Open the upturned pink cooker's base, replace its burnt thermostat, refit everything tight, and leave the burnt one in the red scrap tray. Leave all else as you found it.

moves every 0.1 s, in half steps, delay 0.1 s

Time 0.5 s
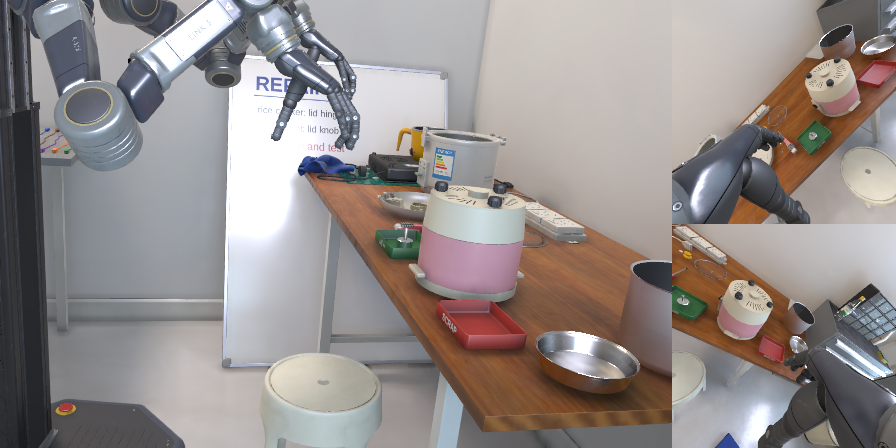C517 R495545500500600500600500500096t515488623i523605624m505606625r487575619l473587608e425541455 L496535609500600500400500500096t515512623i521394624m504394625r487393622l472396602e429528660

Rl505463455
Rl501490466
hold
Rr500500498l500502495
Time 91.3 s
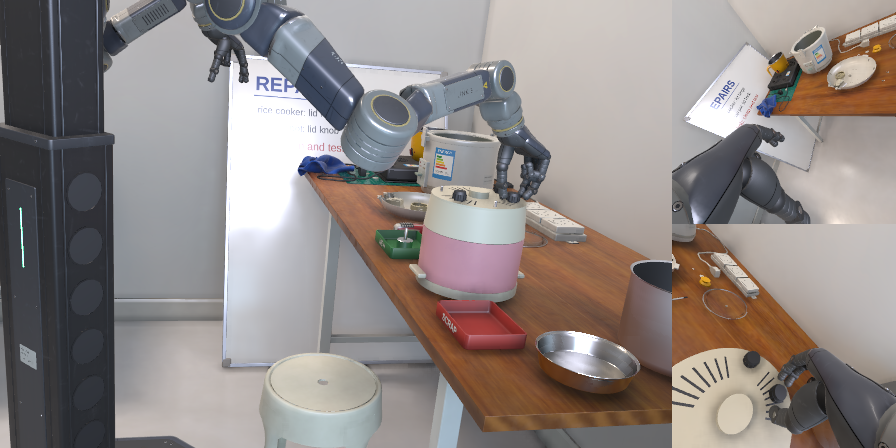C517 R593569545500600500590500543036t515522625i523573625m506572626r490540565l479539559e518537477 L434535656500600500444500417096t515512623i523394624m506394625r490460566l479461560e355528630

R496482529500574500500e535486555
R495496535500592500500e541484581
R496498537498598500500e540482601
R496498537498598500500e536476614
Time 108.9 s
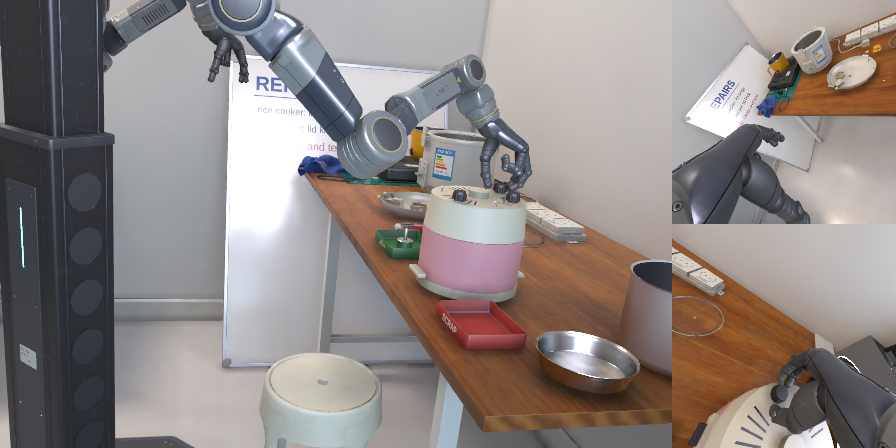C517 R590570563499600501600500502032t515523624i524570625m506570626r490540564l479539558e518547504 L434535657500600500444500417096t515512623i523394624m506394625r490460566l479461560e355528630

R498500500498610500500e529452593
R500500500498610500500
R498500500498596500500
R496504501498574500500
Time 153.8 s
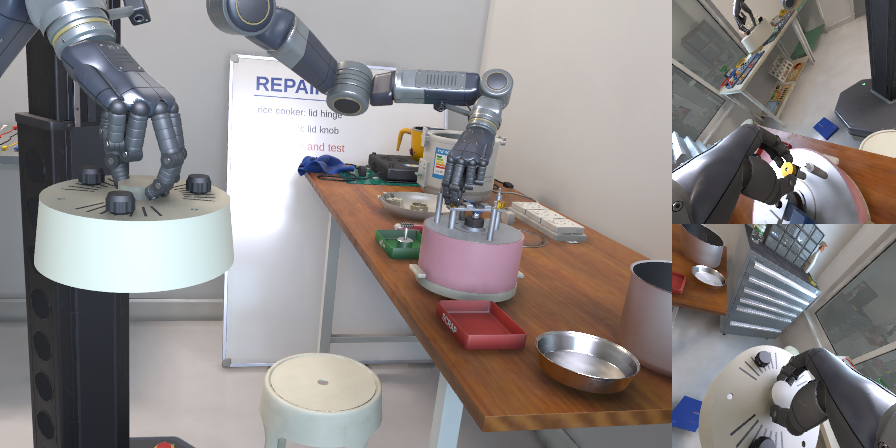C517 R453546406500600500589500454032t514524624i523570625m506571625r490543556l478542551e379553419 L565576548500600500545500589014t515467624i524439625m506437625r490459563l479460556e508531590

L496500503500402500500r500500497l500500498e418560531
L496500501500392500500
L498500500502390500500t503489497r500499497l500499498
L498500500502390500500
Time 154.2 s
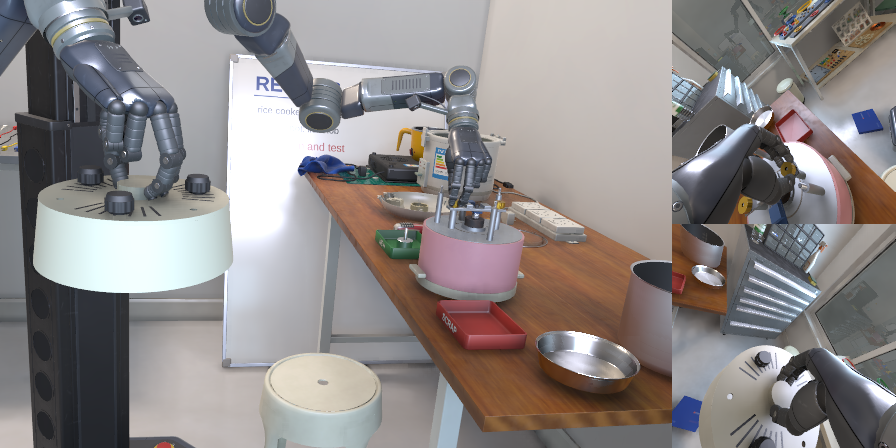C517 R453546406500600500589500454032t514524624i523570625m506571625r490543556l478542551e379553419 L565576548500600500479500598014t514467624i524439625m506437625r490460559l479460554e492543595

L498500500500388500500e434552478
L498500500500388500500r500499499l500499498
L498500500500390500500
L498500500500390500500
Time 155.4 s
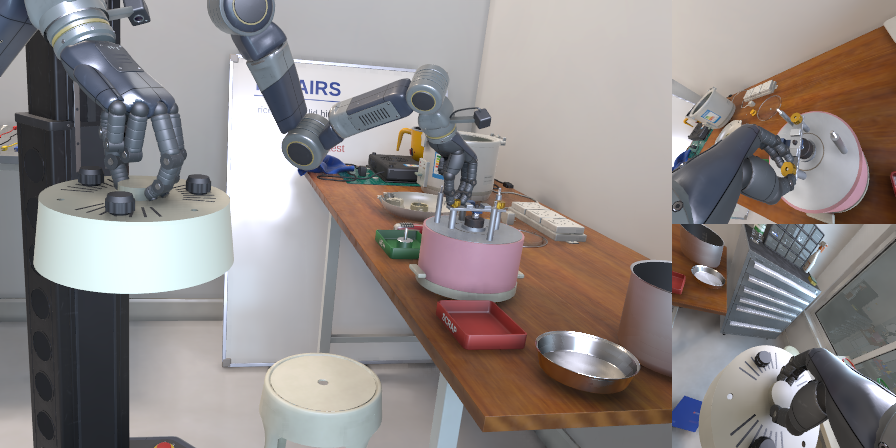C517 R453546406500600500589500455032t514524624i523570625m506571625r490543556l478542551e379553419 L565576548501600500431500427014t515467624i524439625m506438625r489457556l478458551e490558573

L498500502500500500500t503488496
hold
Lt502491497i498505498m500504498
L498498502500504500500t500497499i499502499m500501499
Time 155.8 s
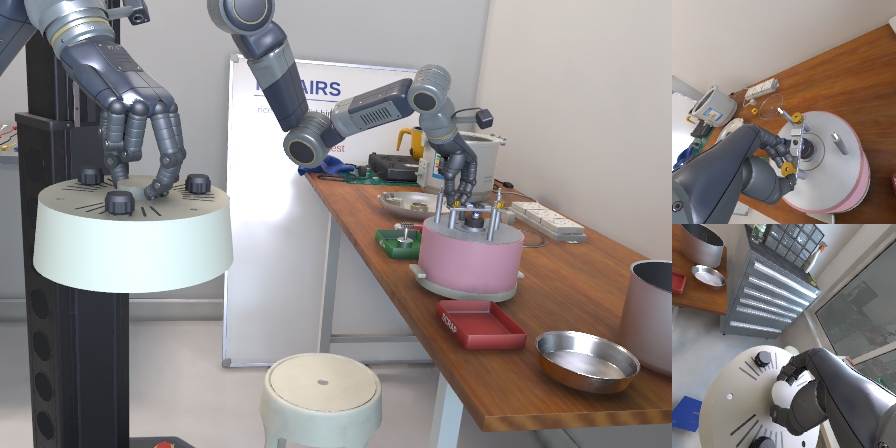C517 R453546406500600500589500454032t514524624i523570625m506571625r490543556l478542551e378553419 L565576548500600500432500427014t516467624i524439625m506438625r489457556l478458551e491557573

L498498502500510500500t499501500i500499500m500499500
L498496502500524500500t500502500i501498500m500498500
L498494502500544500500t500502500i500498500m500497500
L498492502500572500500m500498500e459508535
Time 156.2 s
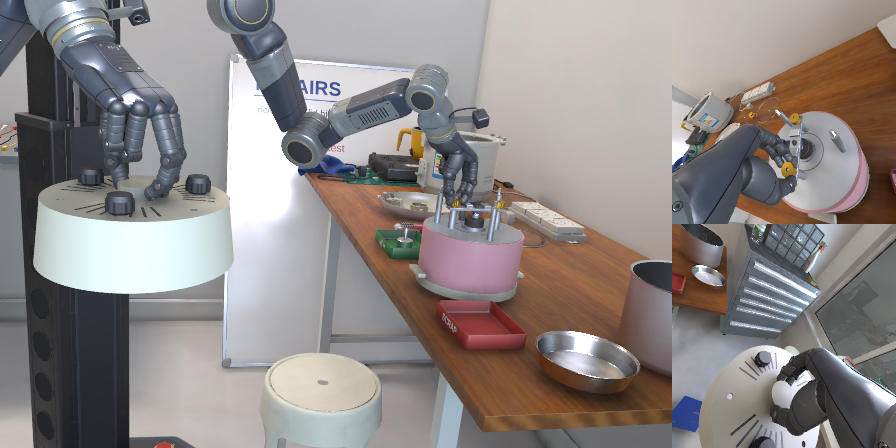C517 R453546406500600500589500454032t514524624i523570625m506571625r490543556l478542551e378553419 L565576548500600500425500433018t516470624i524438625m506436625r489457556l478458551e489558575

L498490502498596500500i500499500m500500501e450504544
L496492503498608500500m500501500e454498546
L498496500500610498500i500498500r500502502l500501501e469488547
L500498500500610498500r500502506l501502505
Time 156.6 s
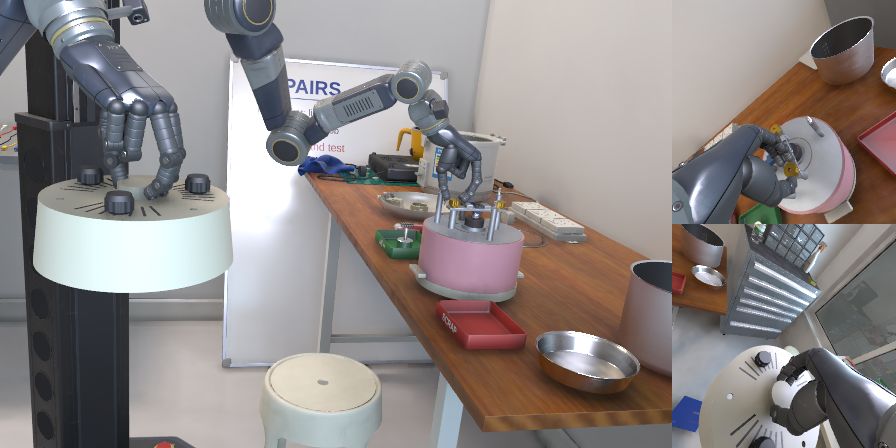C517 R453546406500600500589500455032t514524624i523570625m506571625r490543556l478542551e379553419 L565574548499600500400499493020t516471624i524436625m506435625r489457556l478458551e480559583

L498498502498612500500t499501500m500499500r500500505l500501504
L498498502498612500500r500500503l501502504
L500498502498610500500r500500502l501502503
L500498500498610500500i499500500r500500502l501501503
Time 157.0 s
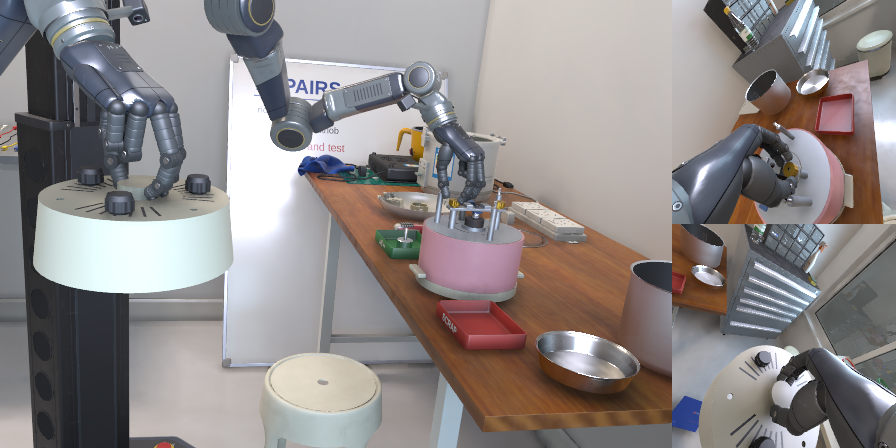C517 R453546406500600500589500454032t514524624i523570625m506571625r490543556l478542551e379553419 L565574548500600501428499569022t515471624i524434625m506435625r490459561l478460555e482551593

L498498500498610500500r500500502
L498496500498610500500r500500502l500500502
L500498500498608500500r500500502e589432476
L500504500498590498500l500500501
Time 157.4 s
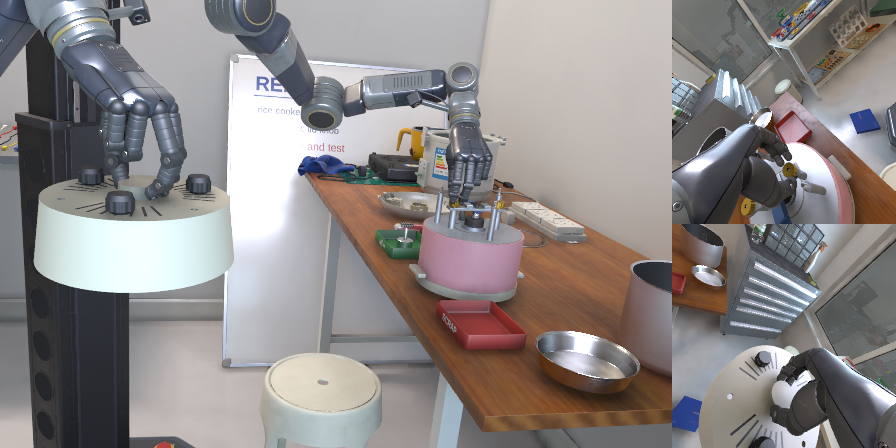C517 R453546406500600500589500454032t514524624i523570625m506571625r490543556l478542551e379553419 L565574548499600500502500600022t515472624i523434625m506435625r490459564l479461558e498539595

L498510500500566498500r500501501
L496508501500536500500
hold
hold
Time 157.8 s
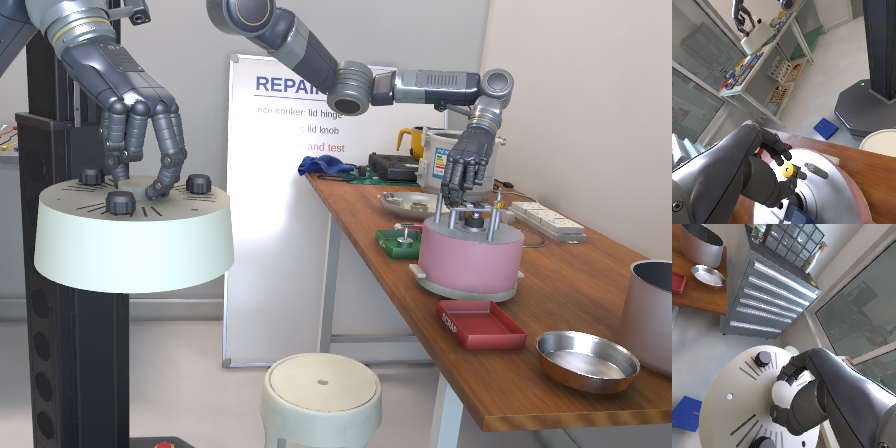C517 R453546406500600500589500455032t514524624i523570625m506571625r490543556l478542551e379553419 L565576548500600499550501586022t515472624i523434625m506435625r490460566l478461559e510531589

hold
Lt500497500i500504500m500503500
Lt500496500m500504500
L498498500i500504500m500504500
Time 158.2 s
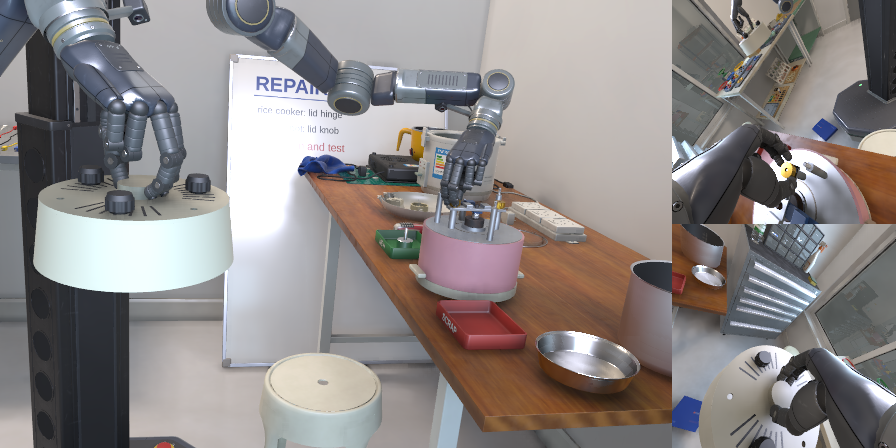C517 R453546406500600500589500454032t514524624i523570625m506571625r490543556l478542551e379553419 L565576548500600500551501586021t515471624i523435625m506435625r490460566l478461559e510530589

Lt500499500i500501500m500500499
Lt501493498i500503499m500502499r500500499l501499499
Lt501488496i499505498m500505498r500500497l501499497
L498498500500496500500t501487496i499506498
L498498500500478500500t501487496i499507498m500506498r500500497l501500497
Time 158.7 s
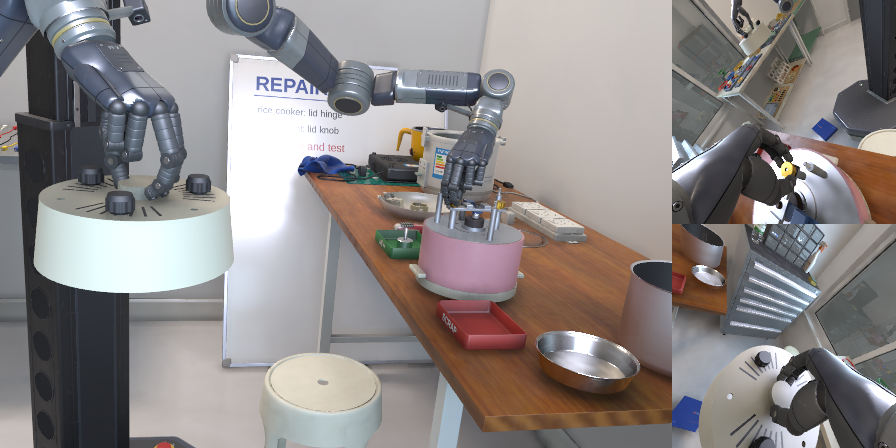C517 R453546406500600500589500454032t514524624i523570625m506571625r490543556l478542551e379553419 L565576548500600500551500586016t515468624i524438625m506437625r490460564l479461558e510530589

L498498502502454498500r500500497e464524526
L496498503502424498500l500500498
L496500503500400500500t502488497r500499497l500500498
L498500502500390500500e412562520
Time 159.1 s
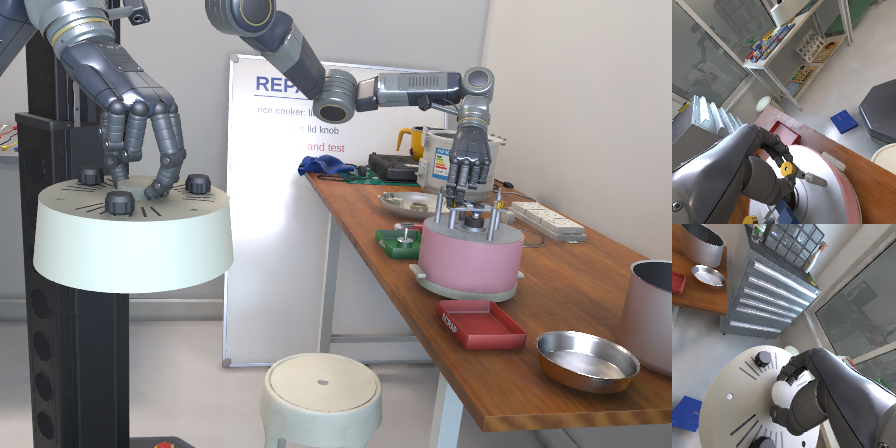C517 R453546406500600500589500454032t514524624i523570625m506571625r490543556l478542551e379553419 L565576548500600501509499600015t514468624i524438625m507437625r490460561l479460555e502536594

Ri499486496 L498500500500390500500m499507498r500499497l500499498
L496500501500390498500
L496500501500390498500
L498500500500390500500r500499498l500499499e454546467
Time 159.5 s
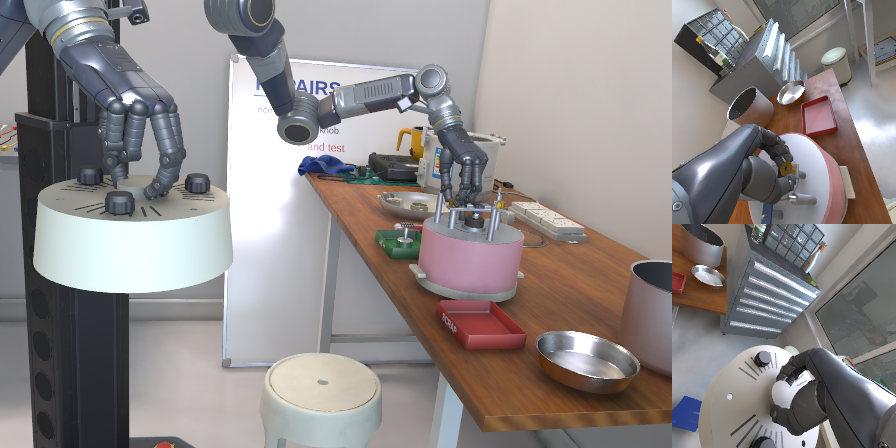C517 R453546406500600500589500454032t514524624i524570625m506571625r490543556l478542551e379553419 L565576548500600500433500574015t515467624i524438625m506438625r490459558l478460552e484550595

L498500500500390500500
L498500500500388500500
L498500502500388500500
L498500502500390500500e546502456
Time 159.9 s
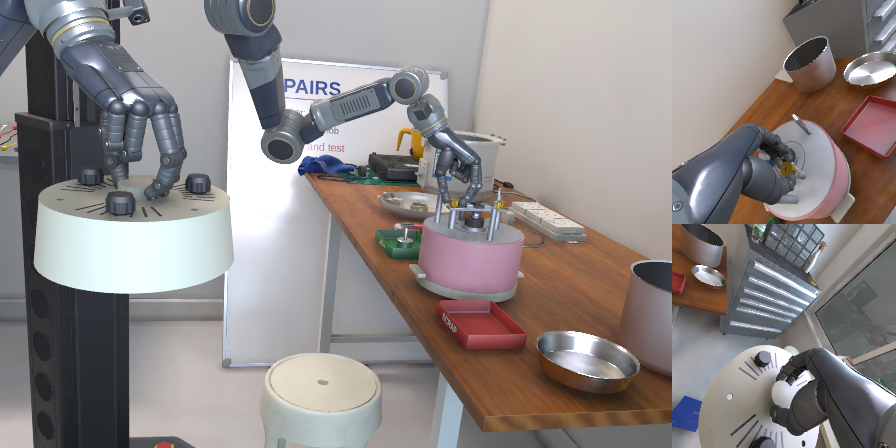C517 R453546406500600500589500454032t514524624i524570625m507571625r490543556l478542551e379553419 L565576548500600499400500501015t515467624i524438625m506438625r490458556l478459551e477559585

L500500502502392502500
L500500502502410500500
L498498502502432500500
L498498502500462500500
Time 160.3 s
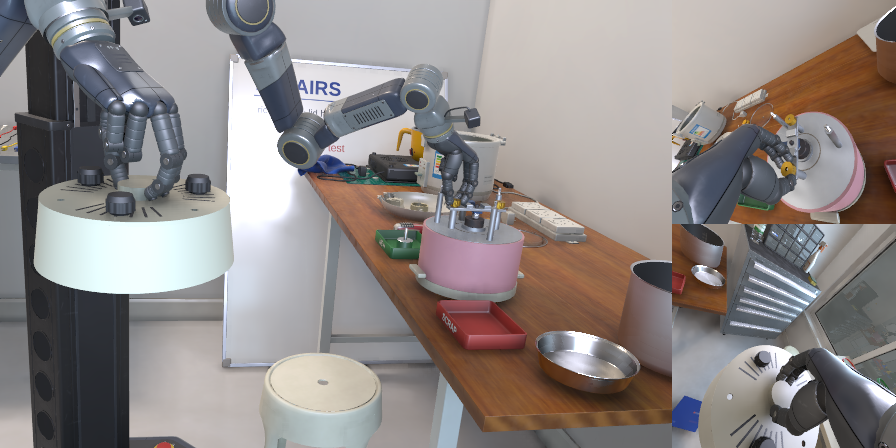C517 R453546406500600500589500454032t514524624i524570625m507571625r490543556l478542551e379553419 L565576548500600500421500439014t516468624i524438625m506438625r490458556l478459551e488558576

hold
Lt500490497m500504498r500499500l500499499
hold
Lt500492497i499505498m500503498
L498500502500504500500t500497499i500502499m500501499l500501501
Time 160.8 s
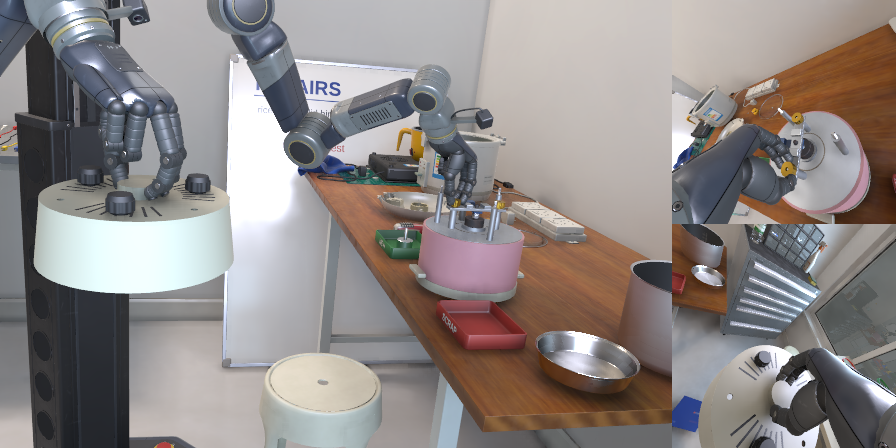C517 R453546406500600500589500454032t514524624i524570625m507571625r490543556l478542551e378553419 L565576548500600500432500427015t516468624i524438625m506438625r490457556l478458551e491558573

L498498502500510500500t500501500i500499500m500499500r500501500
L498496502500524500500t500502500i500497500m500498500e487500518
L498494502500544500500m500498500
L498492502500572500500t500501500
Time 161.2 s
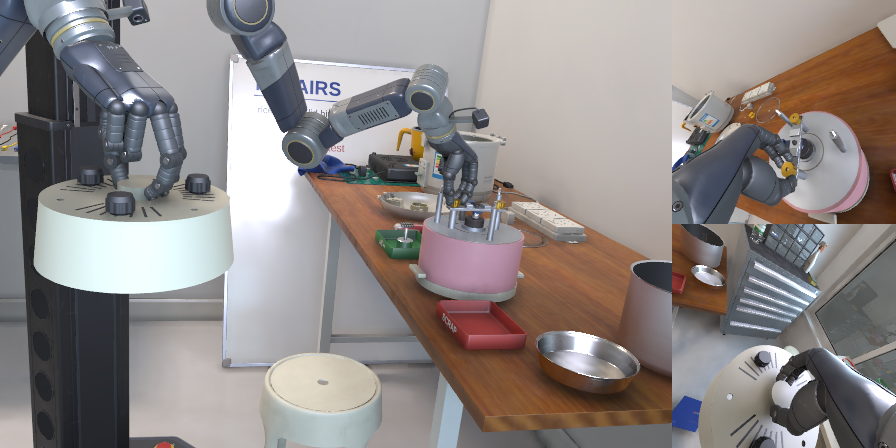C517 R453546406500600500589500454032t514524624i524570625m507571625r490543556l478542551e379553419 L565576548500600500426500433018t516470624i524437625m506437625r490458556l478459551e490558575

L498490502498596500500e448506543
L498492502498608500500m500499500r500500502l501500501e455496549
L498496500500612500500r500500503e470486551
L498498500500610500500r500501503l500500503
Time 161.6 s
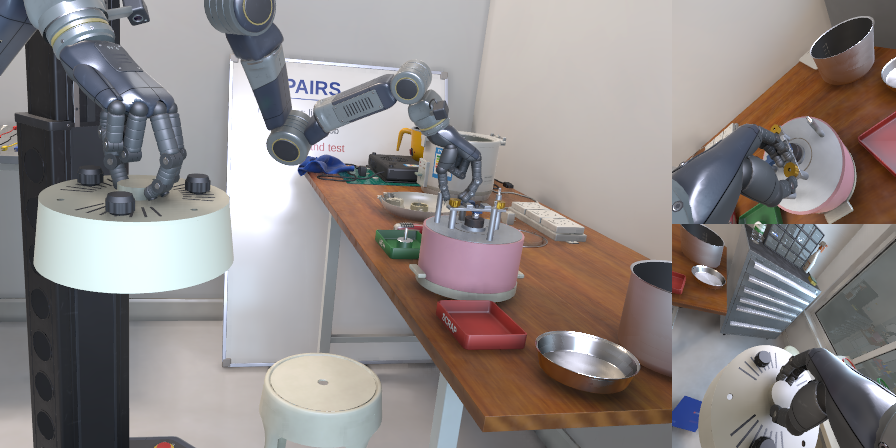C517 R453546406500600500589500454032t514524624i524570625m507571625r490543556l478542551e379553419 L565574548499600500400499493021t516471624i524435625m506436625r490458557l478459552e480558584

L498498502498610500500t499501500r500501506l500500504
L500498502498610500500l501502505
L500498502498610500500r500500504
L498498500498610500500l501501503
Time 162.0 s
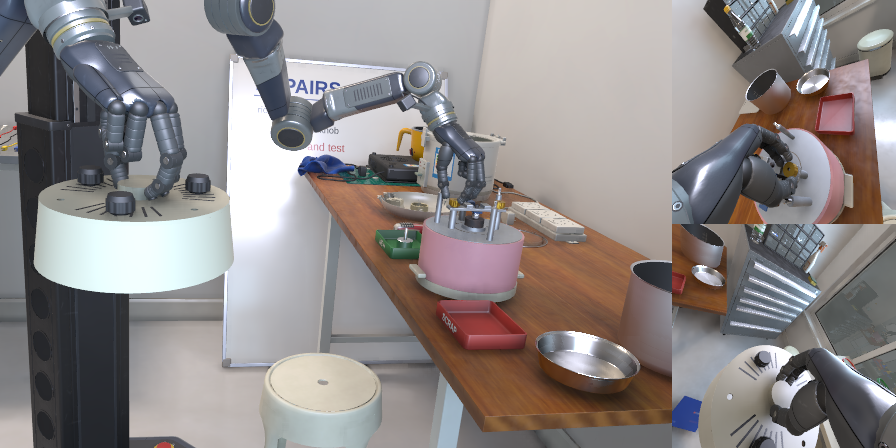C517 R453546406500600500589500454032t514524624i524570625m507571625r490543556l478542551e379553419 L565574548499600501427499569021t515472624i524435625m506435625r490459563l478460556e482551594

L498496500498612500500r500500502e580436508
Rt504526492m499486495 L500496500498612500500
L500498500498606500500
L500504500498588500500
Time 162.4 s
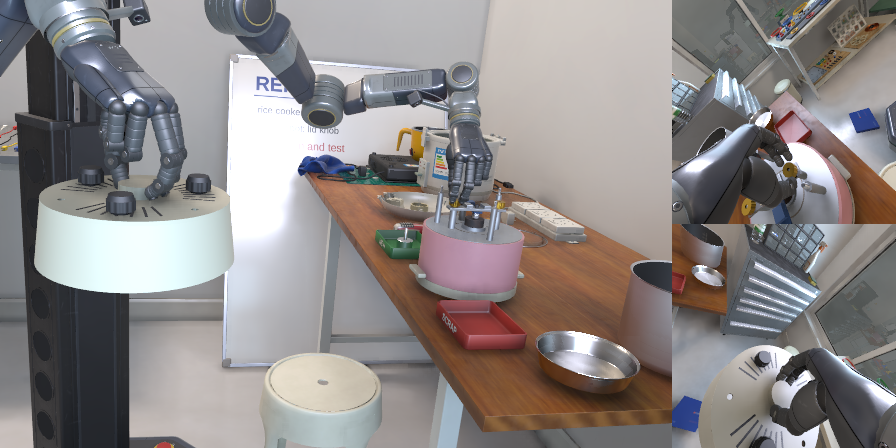C517 R453546406500600500589500454032t515524624i524570625m506571625r490543556l478542551e379553419 L565574549500600501502499600022t515472624i524435625m506435625r490459566l479461559e498538596

L498510500498566498500
L496508501500536498500
L496502501500512500500
hold
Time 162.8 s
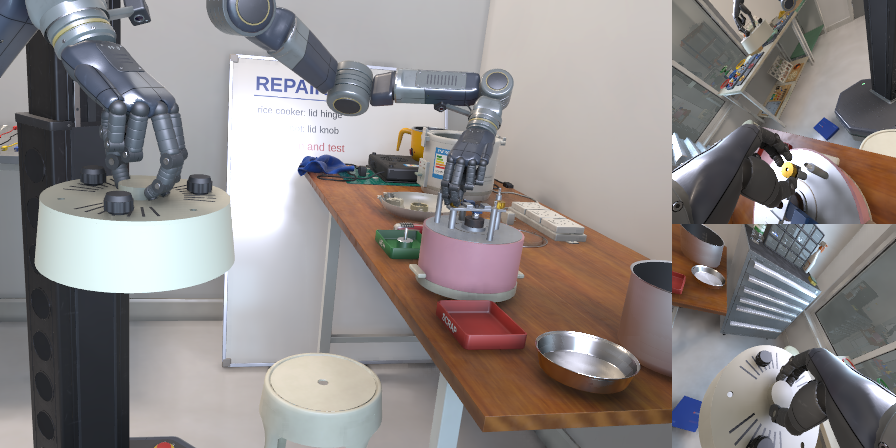C517 R453546406500600500589500455032t516524624i524570625m506571625r490543556l478542551e379553419 L566576548500600499549500587022t515472624i524435625m506435625r490459566l479461559e509531589

hold
Lt500496500i500503500m501503500
Li500504500
Lt500496500m500504500
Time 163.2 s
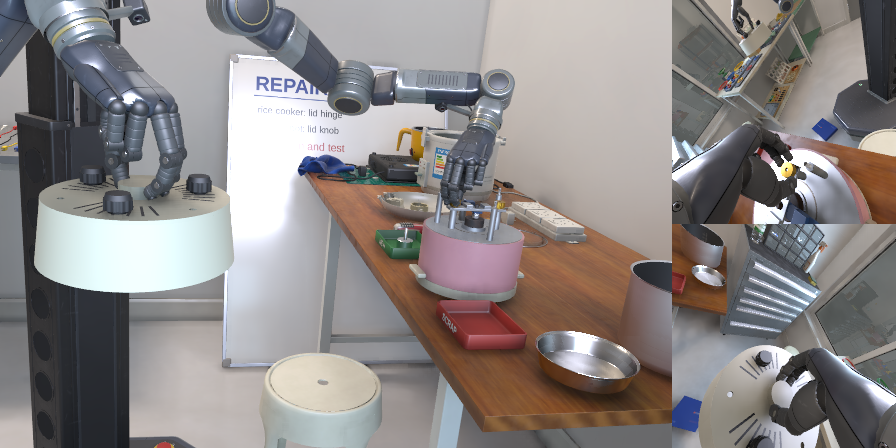C517 R453546406500600500589500454032t516524624i524570625m506571625r490543556l478542551e379553419 L565576548500600500551500586019t515470624i524437625m506437625r490459566l479461559e510530589

Lt500497499i499500500m499500500
Lt501492498i499502499m500502499r500500498l500500498
Lt501487496i499505498m500504498r500500497
L498498500500496500500t501487496m500505498l501500497e499494504
Rt502526492 L498498500502478500500t501487496i499506499m500506498r500500497
L498498502502454498500r500500497l501500498
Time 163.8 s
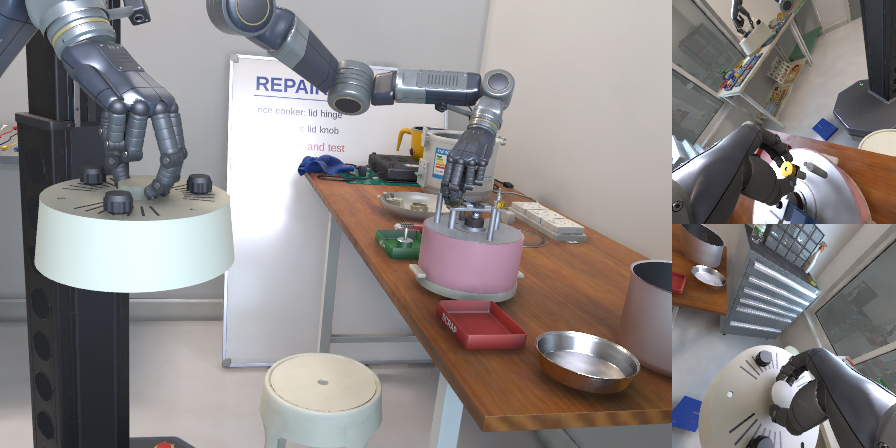C517 R453546406500600500589500455032t516524624i524570625m506571625r490543556l478542551e379553419 L566576548500600500549500587015t515468624i524438625m506437625r490459563l479461557e510530589

L496498503500424498500l500500498
L496500503500400500500i499506498r500500497l500500498e418558533
L496500501500392500500
L498500500500390498500m499507497r499499497l500499498
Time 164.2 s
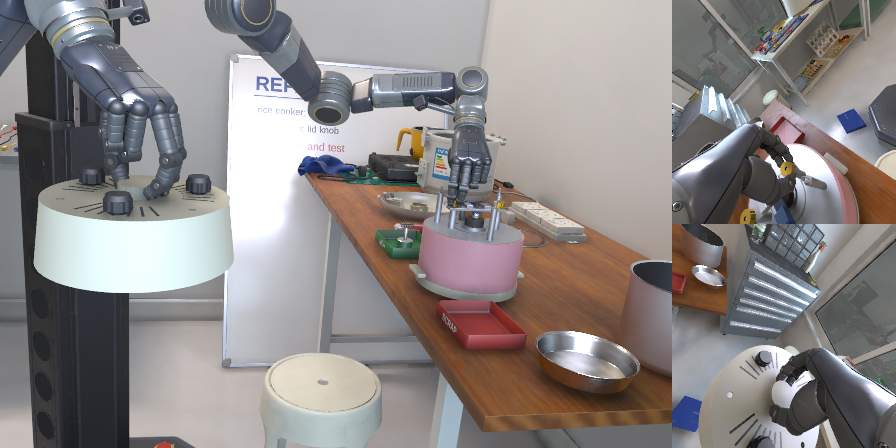C517 R453546406500600500589500454032t515524624i524569625m506571625r490543556l478542551e378553419 L565576548500600501499499600015t515468624i524438625m507437625r491460560l479460554e497539596

L498500500500390498500
L498500500500390500500e438550481
L498500500500390500500r500499499l500499499
L498500500500390500500
